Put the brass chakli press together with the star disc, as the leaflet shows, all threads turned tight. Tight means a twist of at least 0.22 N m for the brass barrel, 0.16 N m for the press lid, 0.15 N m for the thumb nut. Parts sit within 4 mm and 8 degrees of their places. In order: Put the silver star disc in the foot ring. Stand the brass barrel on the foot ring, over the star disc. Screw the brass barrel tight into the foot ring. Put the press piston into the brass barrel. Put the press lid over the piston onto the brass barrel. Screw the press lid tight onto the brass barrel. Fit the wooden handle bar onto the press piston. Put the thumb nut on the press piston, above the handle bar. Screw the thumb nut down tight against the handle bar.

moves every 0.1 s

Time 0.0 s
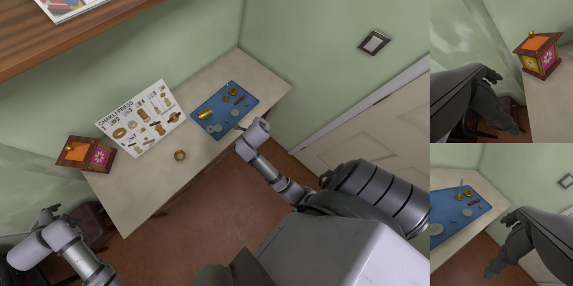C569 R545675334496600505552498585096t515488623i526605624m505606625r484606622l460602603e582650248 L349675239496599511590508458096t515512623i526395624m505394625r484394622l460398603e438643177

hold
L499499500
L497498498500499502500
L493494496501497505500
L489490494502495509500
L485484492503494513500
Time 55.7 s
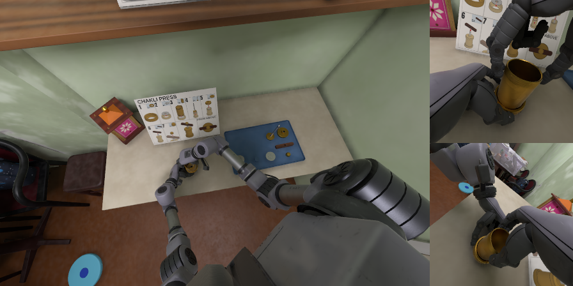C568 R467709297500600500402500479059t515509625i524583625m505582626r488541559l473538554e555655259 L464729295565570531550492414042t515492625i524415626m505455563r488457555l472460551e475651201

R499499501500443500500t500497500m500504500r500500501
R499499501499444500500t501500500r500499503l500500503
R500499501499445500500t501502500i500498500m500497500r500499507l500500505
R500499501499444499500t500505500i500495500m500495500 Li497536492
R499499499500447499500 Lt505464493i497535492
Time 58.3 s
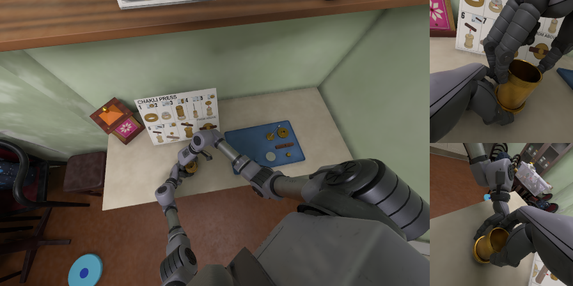C568 R467709297500600500410500457054t514511625i524581626m505580625r488541559l473539554e551654265 L464729295565569531550492414042t514492624i524415626m505455563r488457555l472460551e475651201

R500501499500542500500r500501499l500501499
R500500499500537501500
R500499499501528501500 Lt506465494
R500499500501518500500
hold
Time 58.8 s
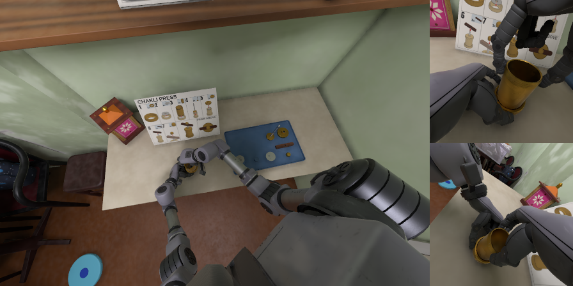C568 R467709297500600500401500514054t514511625i524580626m505580625r488542558l472540553e557656252 L464729295565570531550492414042t514492624i524415626m505455563r488457555l472460551e475651201

R500500500500502500500
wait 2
Rt504507500
hold
R500500499
R500500498t503509499
Rt503510499i500496499m500495499r500500499l500500499
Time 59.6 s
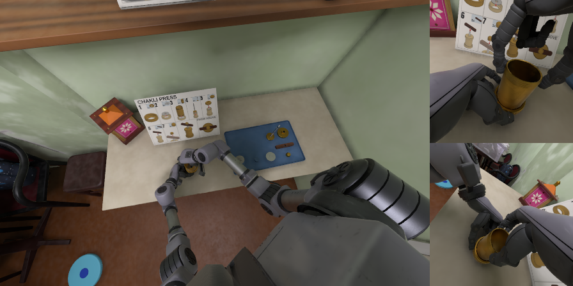C568 R467709297500600500401500515054t515511625i523580626m505580625r488542558l472540553e557656251 L464729295565569531550492414042t515492624i524415626m505455563r488457555l472460551e475651201

Rt502511499r500500498
Rt502509500m500495500
Rt502506500i500498500m500497500
Rt501502500i500499500m500499500r500500501
Rt500500499i500501500m500500499
Rt500499500m500501500
Ri500501500m500501500
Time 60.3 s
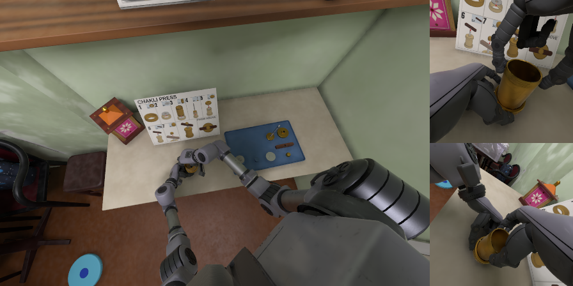C568 R467709297500600500401500516057t515509624i524581625m505581625r488542558l472540552e557656251 L464729295565569531550492414042t515492625i524415626m505455563r488457555l472460551e475651201

Rt500499500i500501500m500501500
Rt500497500i500503500m500503500
Ri500504500m500503500
Rm500504500r500499502l500499502
Rt501500500i500502500r500499505l500499504
Rt500501500r500499505l500499505
R500500500500497500500r500499505l500499505
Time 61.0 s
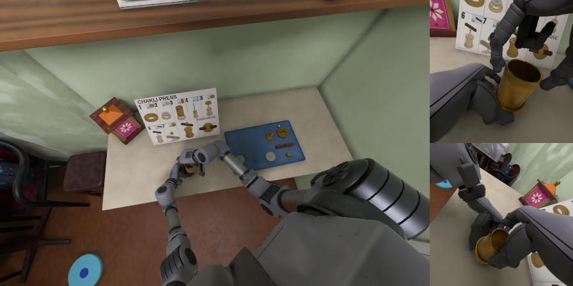C568 R467709297500600500401500516064t515507624i524585625m505586625r489541562l473539555e557656251 L464729295565569531550492414042t515492625i524415626m505455563r488457555l472460551e475651201

R500500500500492500500r500499504
R500500501500478500500l500499502
R500500501500465500500t500502500i500498500m500498500l500500501
R499499501500458500500t500505500i500495500m500495500r500500501l500500501
R500500500500458500500
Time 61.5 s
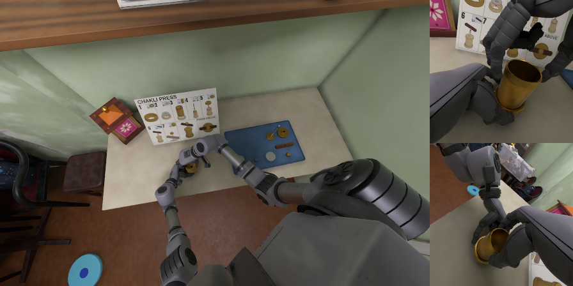C568 R467709297500600501405501469060t515509624i524584625m505584625r489540566l473538559e553654261 L464729295565570531550492414042t515493625i524415626m505455563r488457555l472460551e475651201

R500499500499469500500t500502500i500499500m500499500
R499499500499482500500t500506500i500499500m500499500r500500498l500500499
R499500500499494500500t500511499i500497500m500497499r500500497l500500497
R499500500500502500500i500496500
R499500500500506500500t500513499i500494500m500495499r500500497
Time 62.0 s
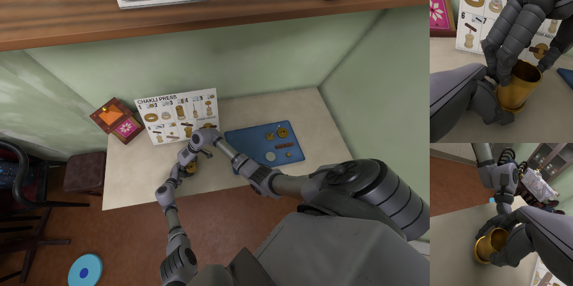C568 R467709297500600500418500443054t515512624i524581625m505581625r489540564l473538557e548653268 L464729295565570531550492414042t515492625i524415626m505455563r488457555l472460551e475651201

R499500499500508500500i499493500r500500497l500500498
R499500500500513500500t501512499i500494500l500500498
R499500500500516501500t502511499i500495499r500500497l500500498
R499500500500511501500t504509500i500496500m500497500l500500498
R499500499500504500500t505508500i500497500m500498500r500501497l500501498
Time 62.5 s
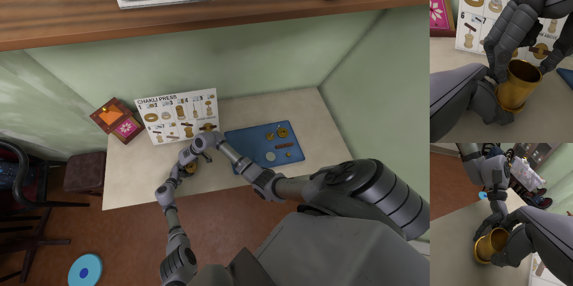C568 R467709297500600500408500460053t512512624i523580625m505580625r489540559l473538554e552654264 L464729295565569531550492414042t514492624i524415626m505455563r488457555l472460551e475651201

Rt505506500m500499500
R500500499500501500500i500498500r500502500l500501499
Rr500501501l500501500
Rt503511499i500496499m500497499r500500502l500500501
R500501499500501500500t504523497i499490499m500492499
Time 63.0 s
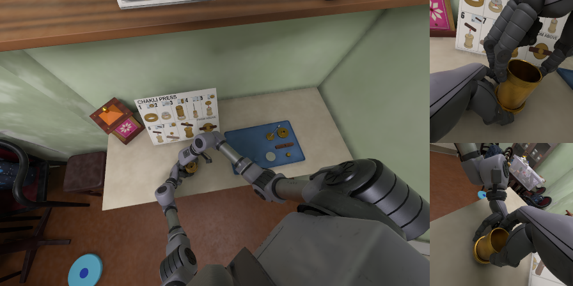C568 R467709297500600500408500461054t515512624i524580625m505580625r488542559l473539553e552654264 L464729295565569531550492414042t514492624i524415626m505455563r488457555l472460551e475651201

R500503499500503500500t505536492i499483497m500485497r500499500
R500503499500508500500t506540489i498480497m500483496r500501498l500501499
R500504499500512500500t506541488i498480496m500482495l500501498
R500505499500514500500r500501498
R499506499500514500500t507540489r500501498l500501498
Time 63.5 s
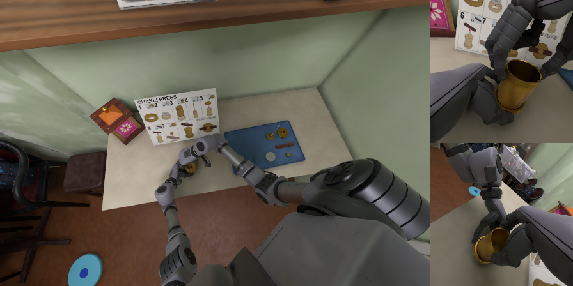C568 R467709297500600500403500477051t512513624i523579625m505579625r488542557l472540552e554655260 L464729295565569531550492414042t514492624i524415626m505455563r488457555l472460551e475651201

R499506499500512500500t508537491i498482497m500484496 Lt508465494
R500506499500509500500t509534492i499485497m500487497
R500506499500506500500t509530494i499487498m500489498
Rt509527495i499489498m500491498
Rt510526496i499490499m500492499 Lt508467495i497534493
Rt509525496i499491499
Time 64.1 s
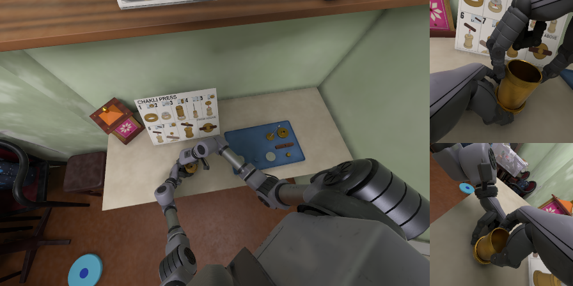C568 R467710297500600500401500487052t513511624i523578625m505578625r488543556l472540551e555655258 L463729295565570531549492413042t514492624i524415626m505455563r488457555l472460551e475651201

Rt509527496i499489499m500491499 Lt506475497i498526496
Rt508530495i499488499m500490498 Lt502491500i499509500
Rt508532494i499487498m500489498 Lt499500500i500499500
Rt508534493i499486498 Lt500501500
hold
Rt506533493 Lt501501500i500500499
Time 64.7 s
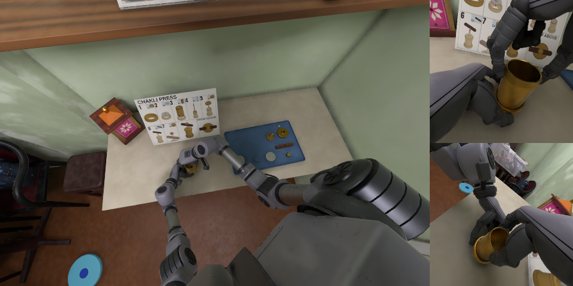C568 R467710297500600500401500487052t516511624i523579625m505577625r488543556l472540551e555655258 L464729295565569531550492414046t513494624i524413626m505455563r488457555l472460551e475651201

Lt501503500i500498500
R501503497 Lt502507500i501493500m500501504r500501503l500501503
R501500497t504525496i499489498m500492498 Lt502510500i501491501m500501506r500503506l500502505
R501499498t501508500i500496500m500497500 Lt501506500i501494500r500502508l501502505
R500498498t499499500i500499500m500499500 Lt500502500i500498500m500500506r500502506l500501505
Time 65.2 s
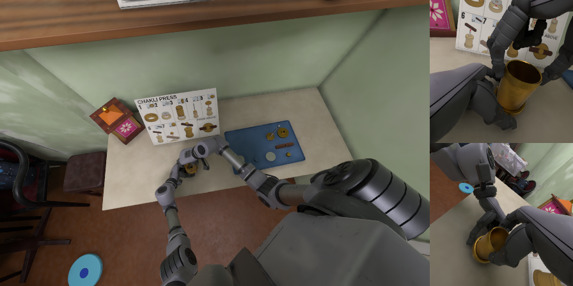C568 R467709297500600500401500488053t518512624i523580625m505578625r488543556l472540551e556655257 L464729295565570531550492414059t515504624i525404626m505456568r489460561l473462555e475651201

Rt499498500i500499500m500500499 Li500501500m500500505r500500505l500500504
R500496500i500499500 Lm500501505l500500503
R501479501t500499500i500501500m500501500 Ll500500503
R503463501500499499500t499508500i500497500m500498500r500497510l501497508
R513461505502494500500t500523497i499489498m500490498r500497508l501497507 Lm500500501
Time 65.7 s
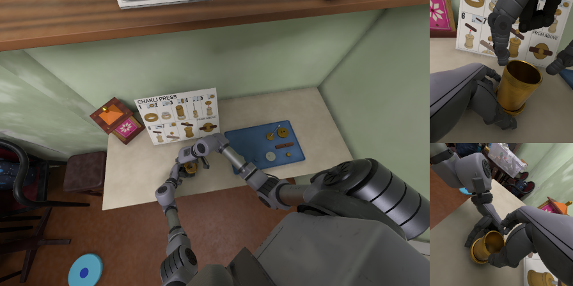C568 R468701297500600500401500487055t516510624i524581626m505579625r488542558l472540552e556655257 L464729295564570531550492414057t515503624i525405626m505457574r489460566l473463560e475651201

R524467509503489501500t501536492i499482497m500484496r500499504l500499503
R534473513504485500500t499498500i500500501m500500501r500500503l500500503
R538478515504482500500t499489502i500503501m500503502
R540481515504482500500t498486504i500502501m500502502
R542481516504482500500t500504500i500496499
